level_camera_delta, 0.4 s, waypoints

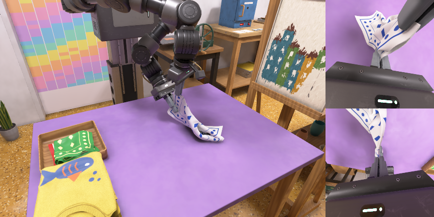R 61 358 713, -7 97 24, -64 14 -76, 2. L 57 455 740, 52 70 -49, -68 0 -73, 4. Base. Camera 1335, 0 52 85, 100 0 0

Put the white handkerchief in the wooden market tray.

R501497501500502501498 L499496504500504500496 B500500500
